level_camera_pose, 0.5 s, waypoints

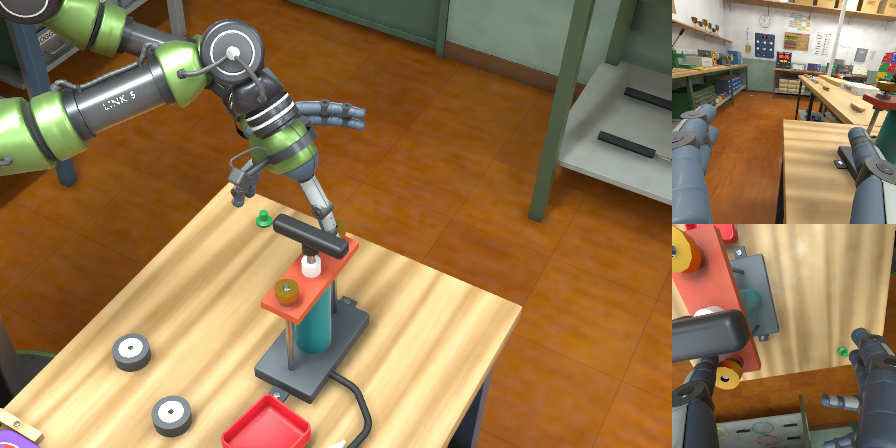R -62 812 815, 0 100 0, -81 0 59, 126, tips 0 -76 145, 12 74 147, -12 74 147. L -8 855 1006, 85 0 -53, -53 0 -85, 126, tips 0 75 145, 12 -74 147, -12 -74 147. Base. Camera 1003, 0 71 70, 100 0 0
R484703454500600500419500559126t500500500i500500500m500500500 L498714502585500447447500415126t500500500i500500500m500500500 B500500500

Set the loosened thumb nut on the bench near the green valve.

R500702448500600500419500558126 B500500501
